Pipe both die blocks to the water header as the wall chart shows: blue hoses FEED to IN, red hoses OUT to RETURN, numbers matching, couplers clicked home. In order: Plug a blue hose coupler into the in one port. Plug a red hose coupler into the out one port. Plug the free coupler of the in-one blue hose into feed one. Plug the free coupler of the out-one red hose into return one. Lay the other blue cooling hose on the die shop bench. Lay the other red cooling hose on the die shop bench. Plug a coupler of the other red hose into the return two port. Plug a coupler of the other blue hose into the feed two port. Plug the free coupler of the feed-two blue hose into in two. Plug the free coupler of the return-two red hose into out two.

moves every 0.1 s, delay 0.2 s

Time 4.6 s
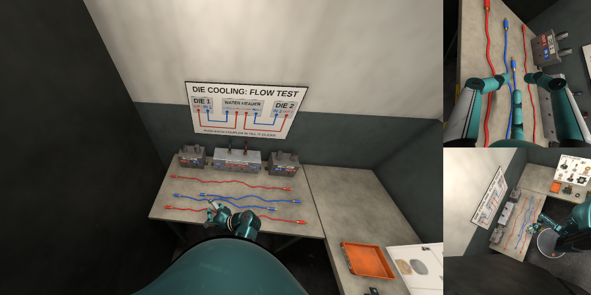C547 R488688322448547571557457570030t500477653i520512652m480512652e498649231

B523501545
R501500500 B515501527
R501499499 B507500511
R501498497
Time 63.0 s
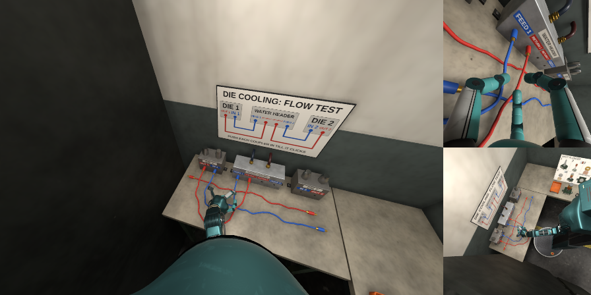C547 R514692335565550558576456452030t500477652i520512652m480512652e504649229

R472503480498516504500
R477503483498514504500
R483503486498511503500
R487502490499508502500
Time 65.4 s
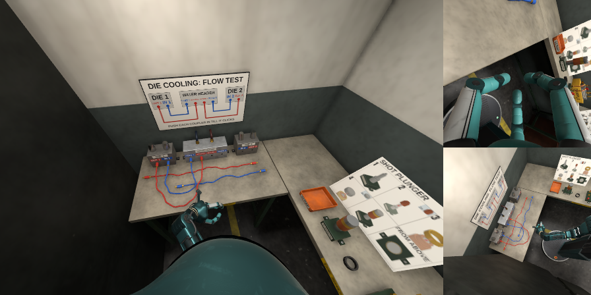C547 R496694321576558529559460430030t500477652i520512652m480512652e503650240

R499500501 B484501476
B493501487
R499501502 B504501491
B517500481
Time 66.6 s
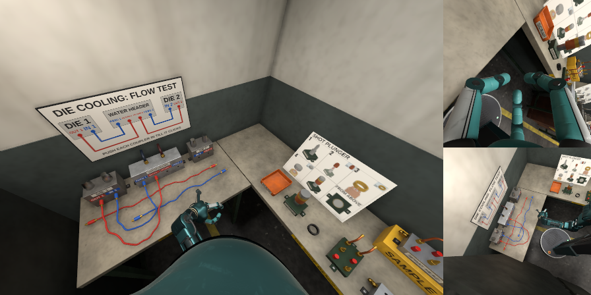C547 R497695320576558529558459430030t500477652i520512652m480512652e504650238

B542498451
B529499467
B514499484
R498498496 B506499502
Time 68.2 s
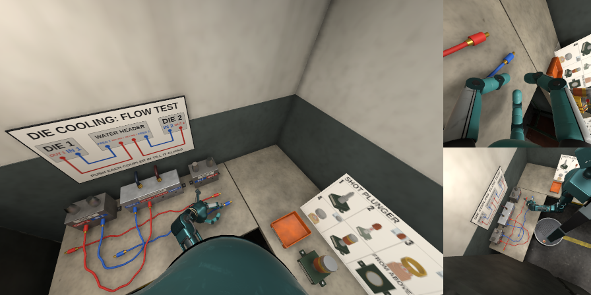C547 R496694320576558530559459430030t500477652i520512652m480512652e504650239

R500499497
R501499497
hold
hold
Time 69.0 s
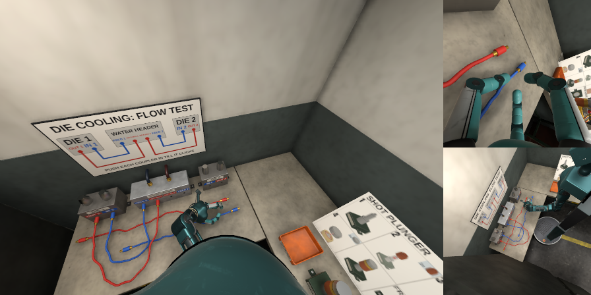C547 R496694320575558530559459430030t500477652i520512652m480512652e503650239

R508505497500503500500
R516511495500505500500
R520514496500506501500
R519513499500504501500
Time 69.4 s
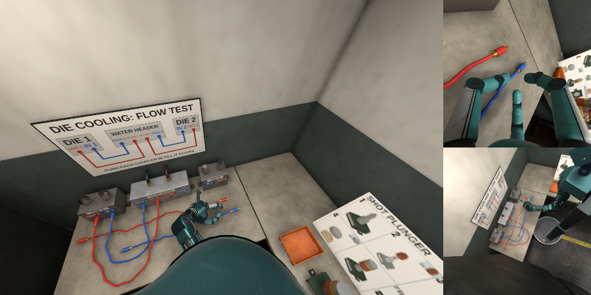C547 R497695320576558529558459430030t500477652i520512652m480512652e504650239

R516512501500502500500
R512509502
R507505501
hold
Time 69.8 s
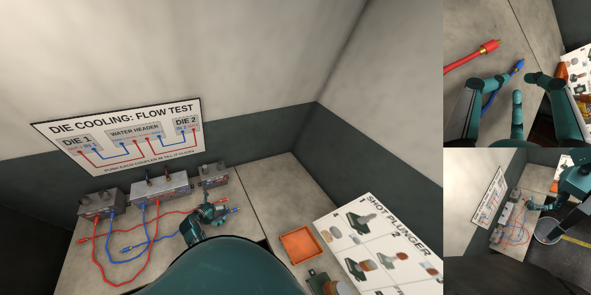C547 R505701319577559524554460426030t500477652i520512652m480512652e504649237

hold
hold
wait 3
R505502504
R510505507500499500500
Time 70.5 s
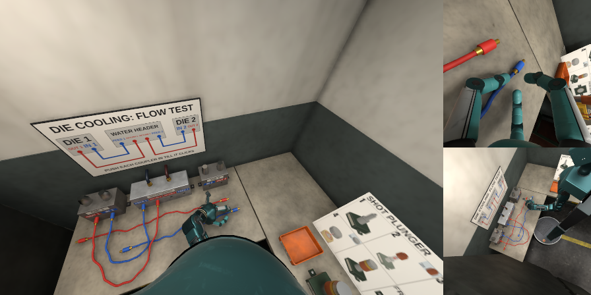C547 R507702319577559524554459426030t500477652i520512652m480512652e505649236

R512506508500498500500
R512506506500498500500
R511506505
R510507504
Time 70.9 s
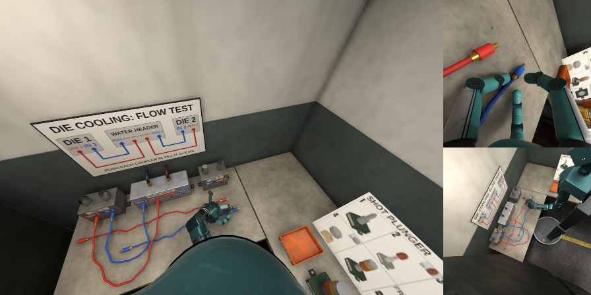C547 R510704322577559525555459427030t500477652i520512652m480512652e504649236

R508506503
R506504502t500503500i498499500m502499500
R503503501t500508500i493496500m507496500
R501504500t500501500i498499500m501499500
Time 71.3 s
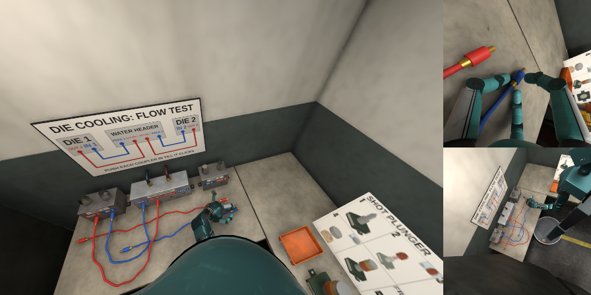C547 R514706323577559526555459427030t500477652i520512652m480512652e504649236

R500504500t500506497i491495496m508495496
R500504499t500511495i485491492m515492492
Rt500515493i480489488m519489489
Rt500510496i488493493m513493493
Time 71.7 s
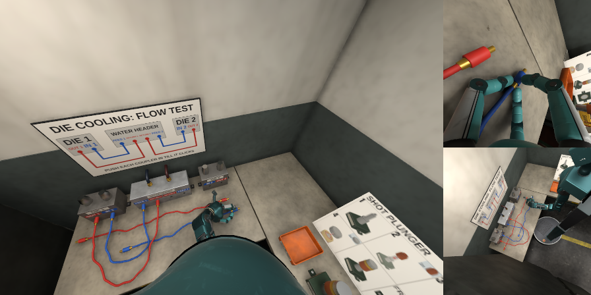C547 R515707324577559526555460427014t500485650i513507650m487508650e504649237

Rt500511495i487492492m514492492
Ri486492492m515491491
Rt500512494
hold
R501499500
R501495500
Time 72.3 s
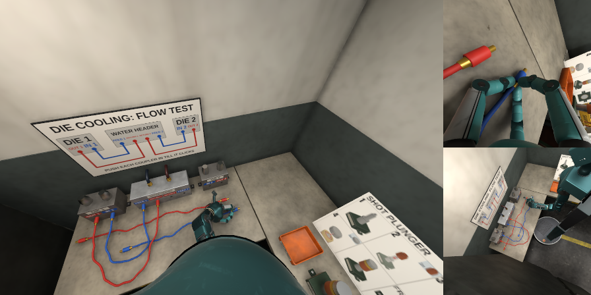C547 R515707324577558526555460427008t500487650i510506649m489506650e504650237

R500489500
R500485500t500510495i490494494m513493492
R500484500t500508497i495497497m510494495
R500485500
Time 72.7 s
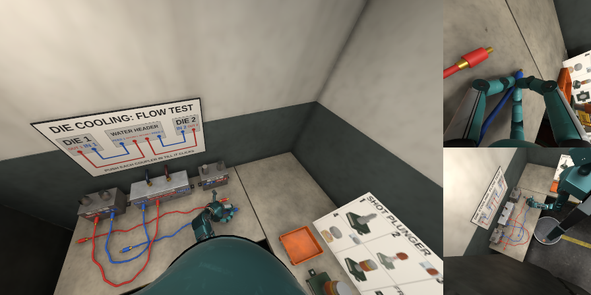C547 R514704323577559526555459427005t500487650i506503648m489506650e504649236

R500489500i495497497
R500494500t500509496m511493494
Ri494497497
R500499501
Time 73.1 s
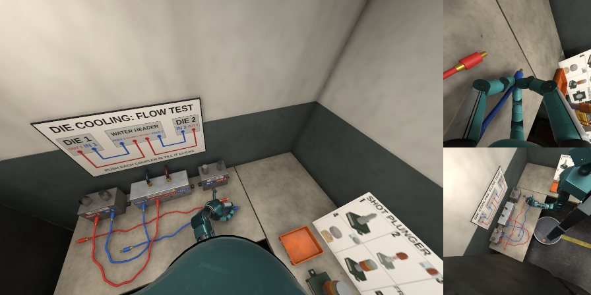C547 R515699324577559526556460427006t500487651i506503648m489507651e504649235

hold
Rt500510495
R502500498m512493493
R511500492
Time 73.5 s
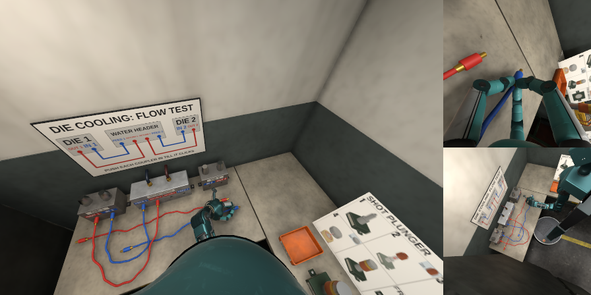C547 R515699324577559526555459427005t500487651i506503648m489506651e504649235

R522501485500499500500
R534502478
R542502474500498500500
R545502473
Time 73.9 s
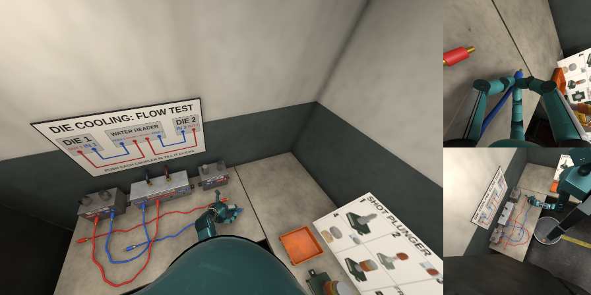C547 R521699319577559526556459428005t500487651i506503648m489506651e505649230

R532501481
R514501491
Rt500511495i492495495m514492492
Rt500510495i494496496m512493493
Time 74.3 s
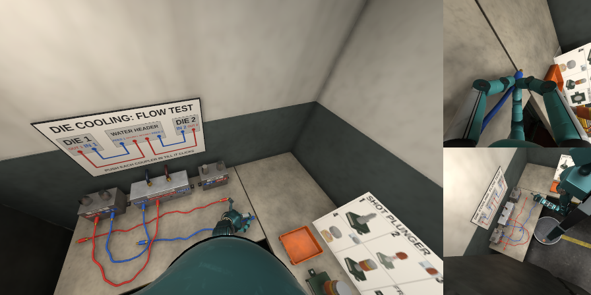C547 R535700311576559528557460429005t500487651i506503648m489506651e502646218

R500500501
hold
R502500500
R512500501
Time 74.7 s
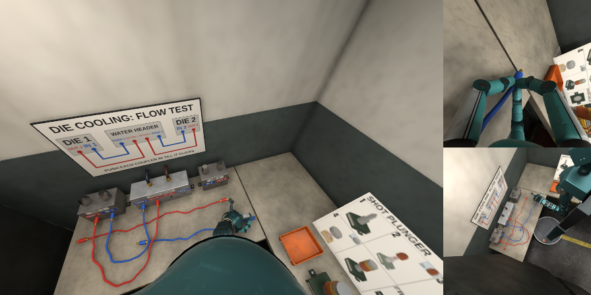C547 R536700310576559528557459429005t500487651i506503648m489506651e502646217

R525499502500501501500
R538499502500502502500
R547500502499503502500
R550502502499502502500
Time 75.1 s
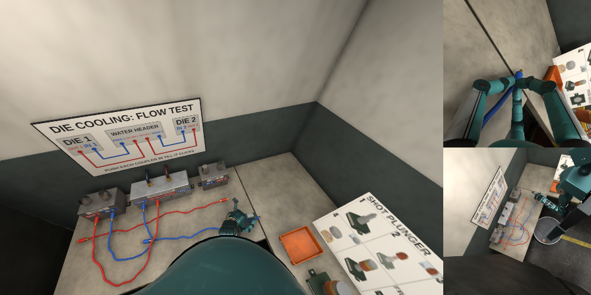C547 R542700311576559527557460428005t500487651i506503648m489506651e499646218

R549505501499502501500t500511495i493496496m513493493
R542510499t500512494i491495494m515491491
R533514499500500500500t500514493i489494493m517490490
R523515500t500515492i488493492m518490488
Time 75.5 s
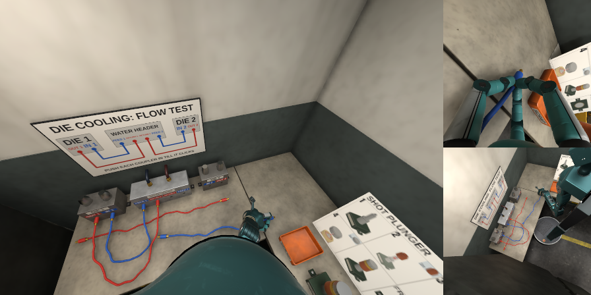C547 R562702311575561524555461426005t500487651i506503648m489506651e494648228

R515513501
R506509500t500513493i490494494m516491490
R502506500t500508496i495497497m512493493
Rt500504499i500500501m506496497
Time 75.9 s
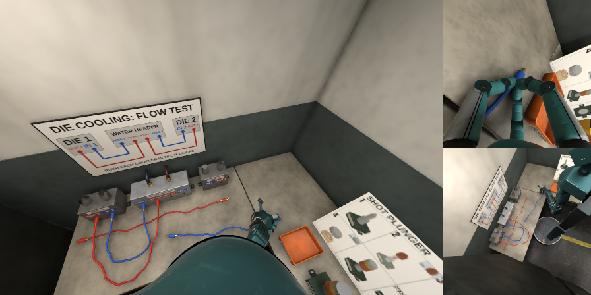C547 R571706312576561524555461426001t500490650i504502647m490506651e497649235

Rt500502500i502501502m504498499
Rt500502499m504498498
hold
Rt500503499m505497498
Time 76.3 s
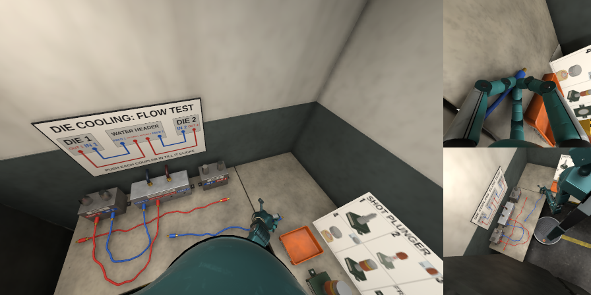C547 R572706312576561524555461426003t500489651i505503649m490506651e497649236

Rt500499500i503502501m501499499
R501505500t500492501i509505502m495503501
Rt500488502i513507503m491505502
R499503499t500488502i511506502m490506502
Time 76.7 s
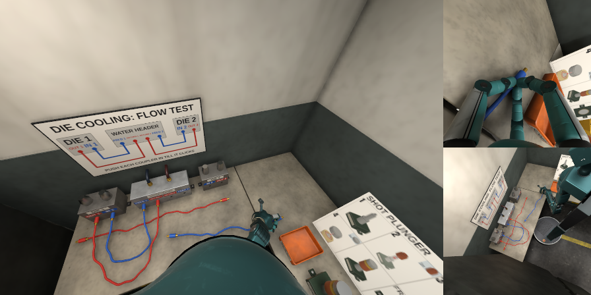C547 R572706312576561524555461426005t500489651i508504650m490506651e497649236

R492493497t500490501m493504501
R482484495t500491502m493504501
R471478500m497502500
R462479506500499500500t500501500m500500501
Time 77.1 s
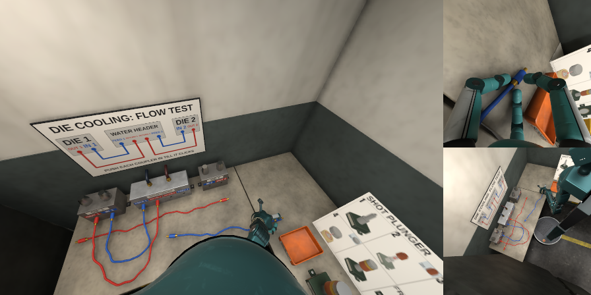C547 R570705311575562524556461427030t500476652i519511652m480511652e496649234

R457488513m501499500
R455497518500498500500t500503500
R453502521500498500500
R452502520500497500500t500501500
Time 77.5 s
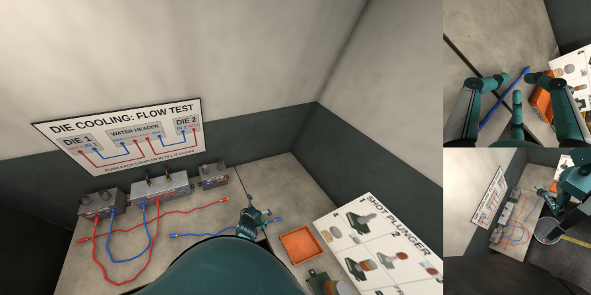C547 R554699314575562525556461427031t500475652i520512652m479512653e495648227

R451502517500497500500
R451502513500497500500
R450501511501497500500
R450500510501497500500
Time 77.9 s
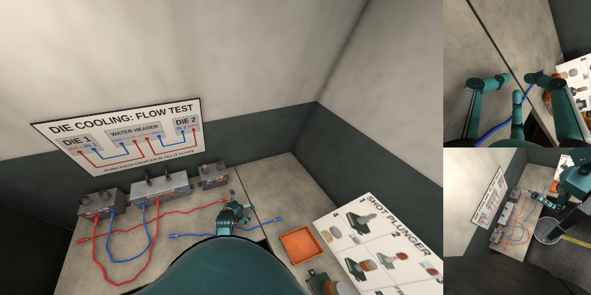C547 R537699321574561527558460429030t500477653i520512652m479512652e501649227

R449499510501497500500
R450498509500498500500
R450498510500498500500
R451499511500497500500
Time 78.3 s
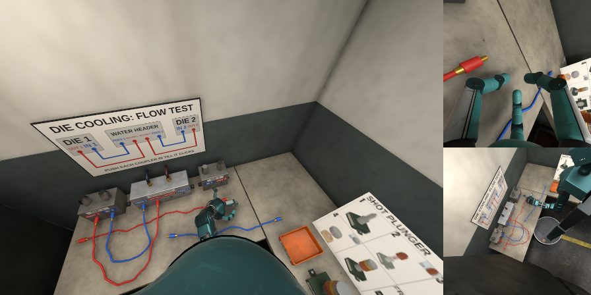C547 R513699326574560531561460432030t500477652i520512652m479512652e504649234

R457501511500497500500
R467504512500498500500
R484508512500499500500
R498510510500499500500
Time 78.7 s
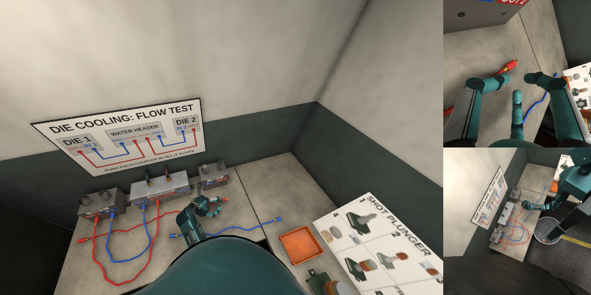C547 R495699331573559534563460434030t500477652i520512652m479512652e500650244

R504507505
R502503502
hold
hold
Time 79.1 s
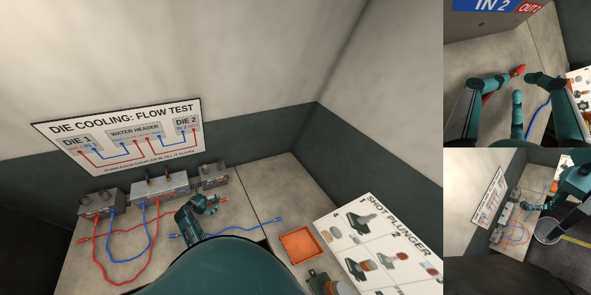C547 R493702334573559535563459434030t500477652i520512652m479512652e497649248

hold
hold
hold
R508504506500501500500
R515509511500502500500
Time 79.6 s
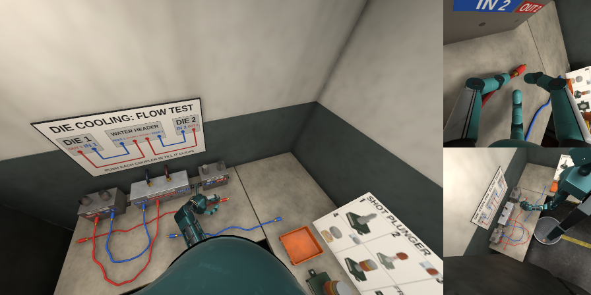C547 R493702334573559535564460434030t500477652i520512652m479512652e497649248

R516510510
R512508507
R508506504
R505504502t500503500i498499500m502499500
